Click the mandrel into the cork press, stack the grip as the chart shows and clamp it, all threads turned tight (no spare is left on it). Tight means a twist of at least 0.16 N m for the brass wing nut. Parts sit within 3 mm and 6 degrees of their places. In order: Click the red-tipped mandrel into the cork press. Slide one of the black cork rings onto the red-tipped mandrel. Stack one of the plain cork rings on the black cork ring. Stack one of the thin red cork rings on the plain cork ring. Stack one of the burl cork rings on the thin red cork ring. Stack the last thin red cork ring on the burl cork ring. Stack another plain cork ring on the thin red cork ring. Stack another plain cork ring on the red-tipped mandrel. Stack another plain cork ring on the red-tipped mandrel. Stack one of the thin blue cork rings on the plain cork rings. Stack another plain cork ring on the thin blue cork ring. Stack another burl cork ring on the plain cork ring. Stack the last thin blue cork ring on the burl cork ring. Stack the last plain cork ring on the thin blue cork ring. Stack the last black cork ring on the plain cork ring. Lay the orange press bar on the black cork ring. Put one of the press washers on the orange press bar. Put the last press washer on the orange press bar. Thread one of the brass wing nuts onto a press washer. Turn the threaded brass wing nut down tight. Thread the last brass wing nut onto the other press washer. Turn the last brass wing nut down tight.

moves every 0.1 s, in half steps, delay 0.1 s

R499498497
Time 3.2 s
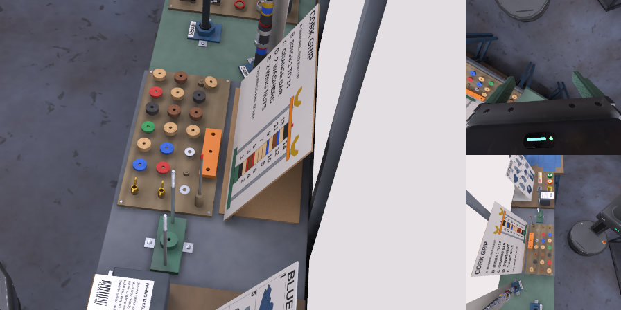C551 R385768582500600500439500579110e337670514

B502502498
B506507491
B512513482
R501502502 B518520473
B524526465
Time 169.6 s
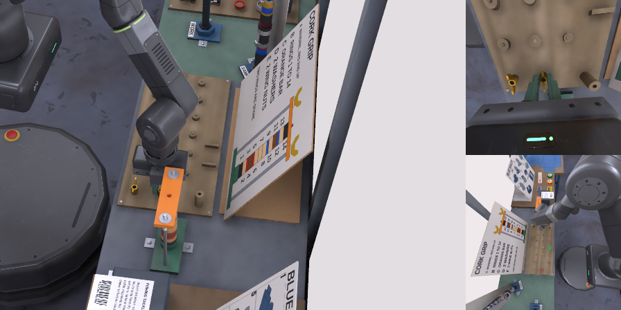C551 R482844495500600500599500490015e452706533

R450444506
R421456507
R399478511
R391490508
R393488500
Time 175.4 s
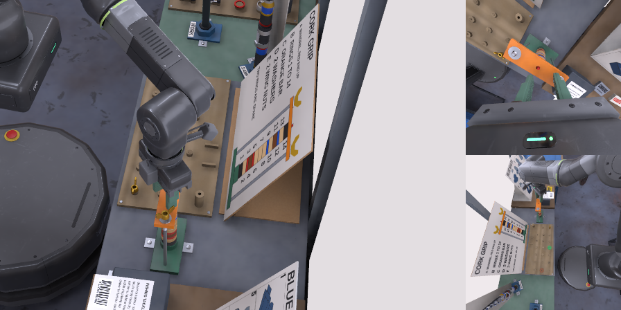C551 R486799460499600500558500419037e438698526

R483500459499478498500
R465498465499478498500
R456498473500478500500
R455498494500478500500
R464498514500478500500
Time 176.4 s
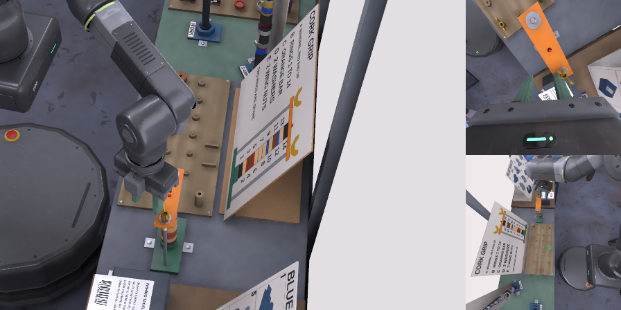C551 R479799457500600500586500449037e434696525

R532498491500476500500
R519498470502478499500
R507500456499478498500
R489500453499478498500
R473498458499478498500
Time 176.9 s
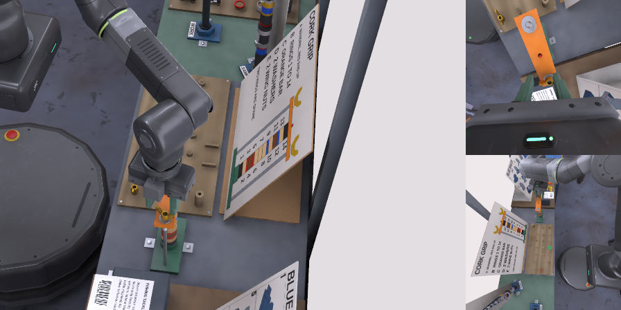C551 R485799453500600500595500468037e438701522

R464498475500478500500
R463498496500478500500
R470498520498478501500
R477498537498478501500
R493498544500478500500
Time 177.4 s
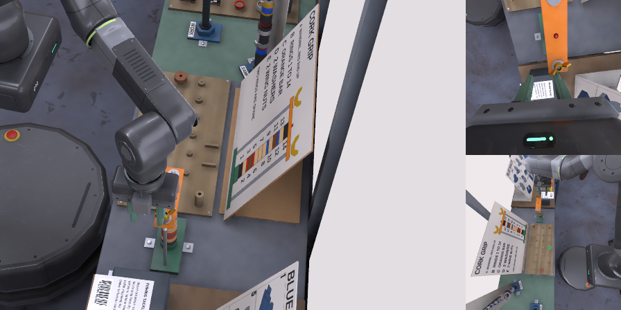C551 R478800448501600500599499489038e434700520

R509498543501478502500
R526498529500478500500
R535500507500476500500
R532500483500476500500
R529500467500478500500
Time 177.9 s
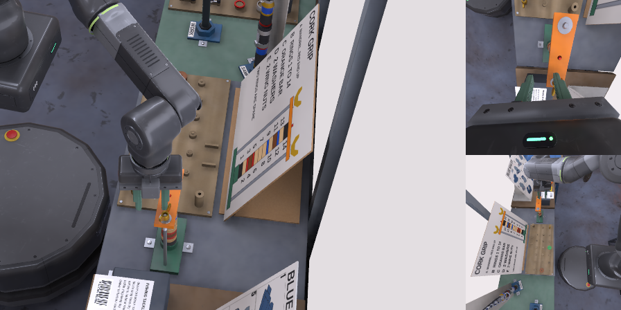C551 R481800455500600500600500509037e435698524

R514498452499478498500
R499498452499478498500
R480498463500478500500
R468498482500478500500
R464498502500478500500
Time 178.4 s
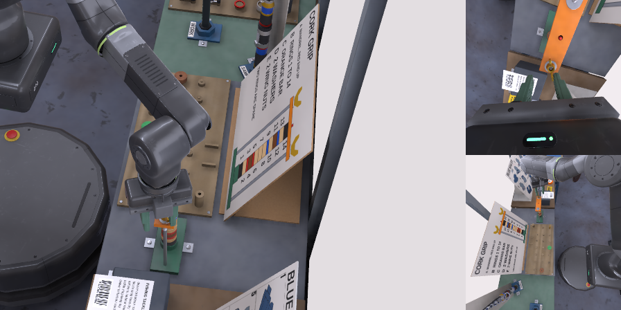C551 R483800445500600500595500530038e438705517

R464498521500478500500
R476498538500478500500
R490498543500478500500
R511496538500478500500
R528498523501478502500
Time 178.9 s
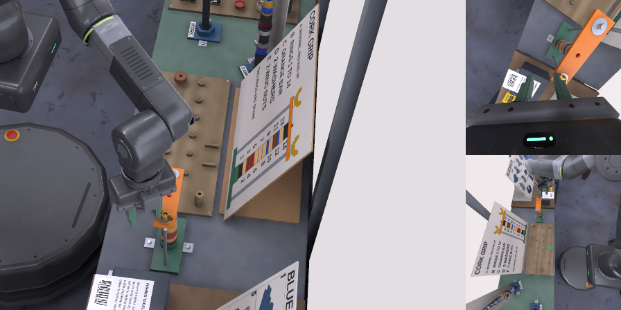C551 R477800450501600500587499549037e434699521

R537498504501478502500
R541500490500478500500
R529498485499486498500
hold
hold
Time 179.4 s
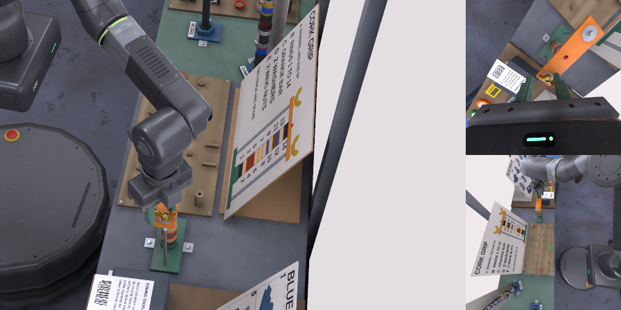C551 R485800450500600500577500564037e438703520

hold
hold
hold
R503500505
R508502509500500500474
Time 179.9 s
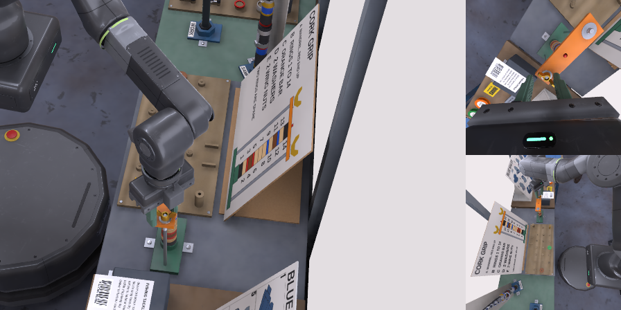C551 R485800450500600500577500564038e438703520

hold
hold
R499496503
hold
hold
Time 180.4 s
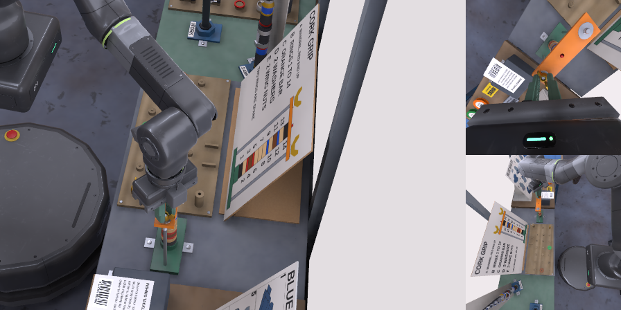C551 R487800451500600500577500564013e439703521

R499498503500506500500
R499498503500536500500
R498498501500568500500
R498498501500582500500
R499498503500584500500
R499498503499586498500
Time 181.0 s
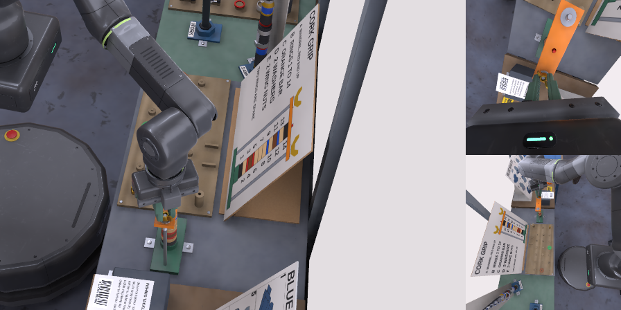C551 R487800451500600501596500528013e439703521

R499498503499586498500
R499498503500586500500
R499496503500582500500
R499496503500568500500
R499496503500550500500
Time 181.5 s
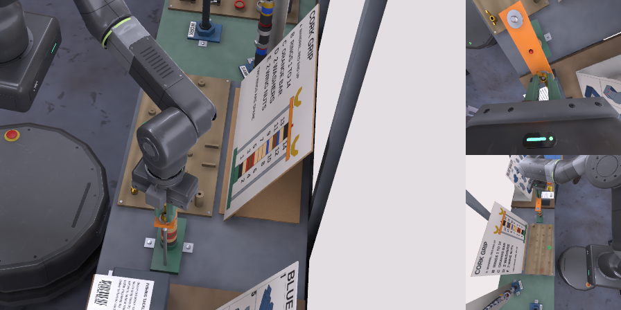C551 R487801451500600500588500452014e439703521

R499496503499528498500
R499498503499512498500
hold
R499496503500506500493
R499498503500506500504
R499498503500506500519
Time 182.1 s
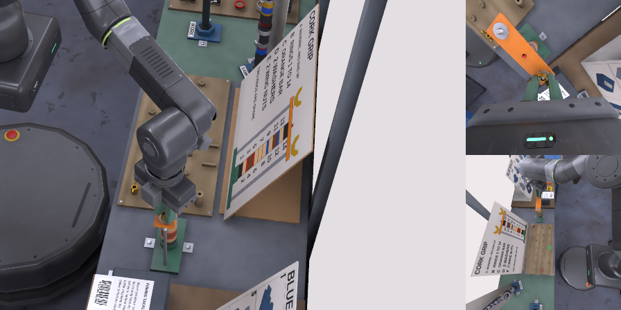C551 R487801451500600500576500435017e439703521

hold
hold
hold
hold
hold
